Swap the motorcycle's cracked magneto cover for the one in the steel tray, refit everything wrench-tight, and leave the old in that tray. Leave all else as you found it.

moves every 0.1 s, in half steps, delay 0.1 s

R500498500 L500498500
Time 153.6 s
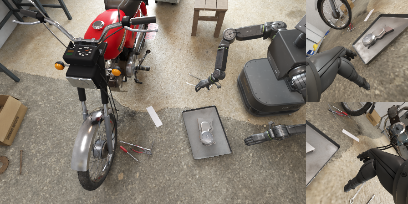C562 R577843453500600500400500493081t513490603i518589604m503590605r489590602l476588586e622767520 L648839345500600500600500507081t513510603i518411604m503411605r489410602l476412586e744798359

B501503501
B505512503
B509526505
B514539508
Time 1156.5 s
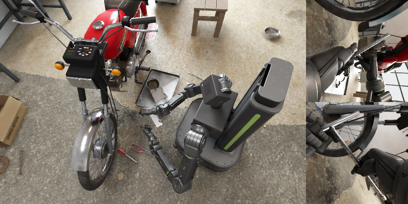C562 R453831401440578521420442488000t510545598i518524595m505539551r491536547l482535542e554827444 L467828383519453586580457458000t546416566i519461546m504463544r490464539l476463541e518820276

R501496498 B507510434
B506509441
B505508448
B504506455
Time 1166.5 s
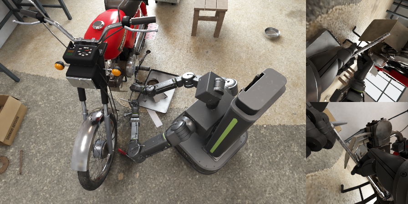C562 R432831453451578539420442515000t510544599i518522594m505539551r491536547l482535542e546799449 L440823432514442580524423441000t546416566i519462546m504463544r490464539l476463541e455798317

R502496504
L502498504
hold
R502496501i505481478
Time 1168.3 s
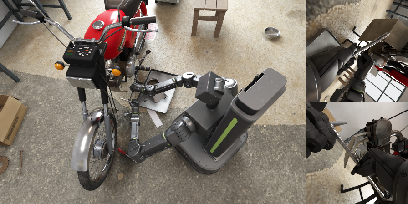C562 R432831454451578539420442515000t510544599i518522594m505539551r491536547l482535542e546799449 L441823432514442580524423441000t546416566i519462546m504463544r490464539l475463541e455799317

R502496507
L503498505
hold
Ri506480477
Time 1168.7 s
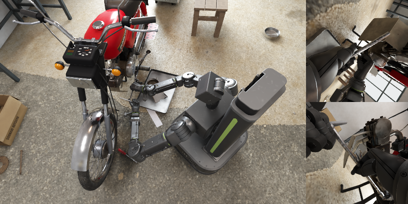C562 R432831455451578539420442515000t510544599i518522594m505539551r491536547l482535542e546799450 L441823433514442580524423441000t546416566i519462546m504463544r490464539l475463541e455799318

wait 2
L503502500502500510500
R502496501 L503506500504500522500
L504510501507502535500
L504510501507502541500
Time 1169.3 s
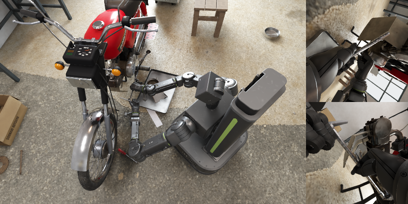C562 R432831455451578539420442515000t510545599i518522594m505539551r491536547l482535542e546799450 L441823433516442580528425440000t546416566i519462546m504463544r490464539l475463541e456800319

L503512500509502545500
L503512500509500545500
L501514498509500548500
L500512500509500545500
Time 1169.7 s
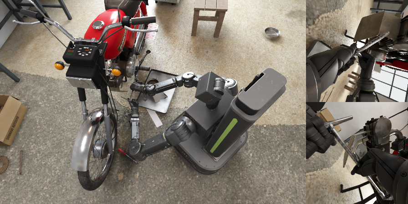C562 R432831455451578539420442515000t511545599i518522594m505538550r491536547l482535542e546799450 L442826433533445577547439436000t546416566i519462546m504463544r490464539l475463541e456802320

Ri505481479 L500510500507500541500
L500508500506500532500
L500504500503502521500
L500502500502502510500
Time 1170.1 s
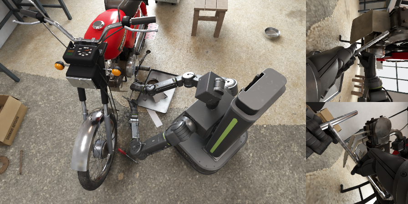C562 R432832455451578539420442515000t511545599i518522594m505538549r491536547l482535542e546799450 L442828433544451575560454434000t546416566i519462546m504463544r490464539l475463541e457805323

Ll500499499
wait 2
Rt508525484i504484484
R504494498t507518491i503489491l500501500 Li501499498m500499497r500499498l500500499
Rt506512495i501494496m500500502r500501499 Lt502501500i500501507m500502508r500503508l501502507
Rt505506499i500499500 Lt505502501i499495526m500496530r501499528l500497524
